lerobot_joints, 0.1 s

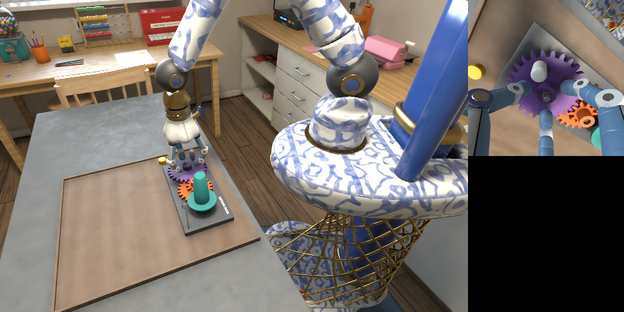R joints 16 34 24 117 -24 35 -96, 465 22 72, -1 -1 -100, -50 87 0, 41, tips 0 -28 146, 25 14 147, -25 14 146. Torso joints 526. Base. Camera 335 614 570, -1 -78 -63, -100 0 0
{"j1.pos": 16.3, "j2.pos": 34.1, "j3.pos": 23.7, "j4.pos": 116.6, "j5.pos": -23.9, "j6.pos": 34.9, "j7.pos": -95.8, "grip.pos": 29, "thumb_x.pos": 0.0, "thumb_y.pos": -28.3, "thumb_z.pos": 146.4, "index_x.pos": 24.9, "index_y.pos": 14.5, "index_z.pos": 146.8, "middle_x.pos": -24.5, "middle_y.pos": 14.3, "middle_z.pos": 146.3, "t1.pos": 526.3, "forward.pos": 0.0, "left.pos": 0.0, "turn_left.pos": 0.0}

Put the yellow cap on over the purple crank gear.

{"j1.pos": 18.5, "j2.pos": 31.6, "j3.pos": 25.8, "j4.pos": 115.1, "j5.pos": -21.8, "j6.pos": 38.9, "j7.pos": -98.3, "grip.pos": 29, "thumb_x.pos": 0.0, "thumb_y.pos": -29.2, "thumb_z.pos": 146.4, "index_x.pos": 25.3, "index_y.pos": 15.0, "index_z.pos": 146.8, "middle_x.pos": -25.1, "middle_y.pos": 15.1, "middle_z.pos": 146.3, "t1.pos": 526.3, "forward.pos": 0.1, "left.pos": 0.0, "turn_left.pos": 0.0}
